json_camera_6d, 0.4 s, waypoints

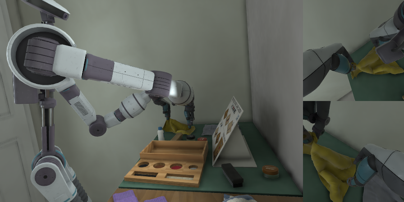R 286 171 1497, 14 98 14, 34 -18 92, 39, tips 21 16 153, 22 97 155, 8 55 92. L 117 127 1513, 18 97 13, -40 19 -89, 0, tips 22 -63 151, 23 -84 154, 9 -56 79. Base. Camera 475, -13 -98 -15
{"right": {"position": [0.286, 0.171, 1.497], "rotation": [-0.930, 0.086, 0.356, 0.337, -0.182, 0.924], "gripper": 0.039, "thumb": [0.021, 0.016, 0.153], "index": [0.022, 0.097, 0.155], "middle": [0.008, 0.055, 0.092]}, "left": {"position": [0.117, 0.127, 1.513], "rotation": [0.896, -0.112, -0.430, -0.405, 0.193, -0.894], "gripper": 0.000, "thumb": [0.022, -0.063, 0.151], "index": [0.023, -0.084, 0.154], "middle": [0.009, -0.056, 0.079]}, "base": [0.000, 0.000, 0.000]}

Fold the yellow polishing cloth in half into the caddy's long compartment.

{"right": {"position": [0.286, 0.173, 1.497], "rotation": [-0.930, 0.086, 0.356, 0.337, -0.182, 0.924], "gripper": 0.039, "thumb": [0.021, 0.017, 0.153], "index": [0.021, 0.099, 0.155], "middle": [0.008, 0.055, 0.093]}, "left": {"position": [0.117, 0.127, 1.512], "rotation": [0.896, -0.112, -0.430, -0.405, 0.193, -0.894], "gripper": 0.000, "thumb": [0.023, -0.068, 0.148], "index": [0.024, -0.078, 0.153], "middle": [0.009, -0.056, 0.078]}, "base": [0.000, 0.000, 0.000]}
